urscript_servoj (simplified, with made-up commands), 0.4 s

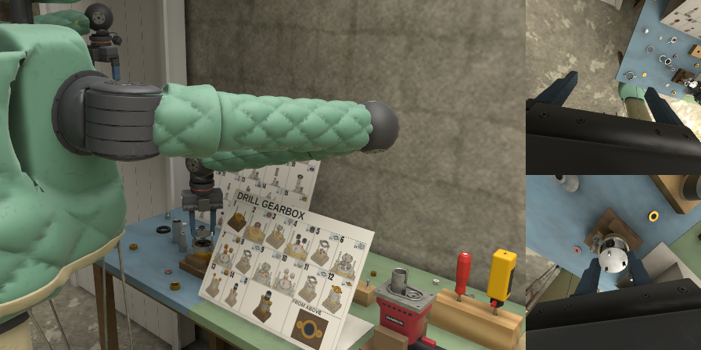R joints 84 32 -112 126 70 -73 51, 523 -23 121, 0 0 -100, 73 -69 0, 44. L joints 100 77 -84 117 -81 102 -141, 625 476 480, 0 0 -100, -3 -100 0, 110. Torso joints 742. Base. Camera -546 -954 762, 78 53 -32, 57 -82 1
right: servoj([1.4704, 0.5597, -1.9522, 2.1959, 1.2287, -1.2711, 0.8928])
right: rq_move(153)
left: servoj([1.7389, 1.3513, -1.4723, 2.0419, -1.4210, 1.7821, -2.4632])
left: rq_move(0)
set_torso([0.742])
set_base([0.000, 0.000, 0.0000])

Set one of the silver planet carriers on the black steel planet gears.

right: servoj([1.4696, 0.5563, -1.9623, 2.1923, 1.2194, -1.2620, 0.8958])
right: rq_move(176)
left: servoj([1.7365, 1.3519, -1.4739, 2.0449, -1.4236, 1.7789, -2.4615])
set_torso([0.745])
set_base([0.000, 0.000, -0.0006])
